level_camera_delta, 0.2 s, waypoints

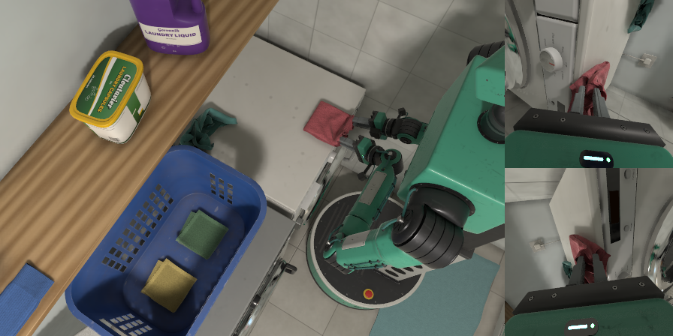R 371 1365 722, -76 48 44, 42 88 -24, 16. L 317 1366 639, -66 46 60, -40 -88 24, 16. Base. Camera 1403, -2 93 36, 100 2 0

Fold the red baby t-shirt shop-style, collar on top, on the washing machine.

R507500495501500500503 L507500496 B500500500
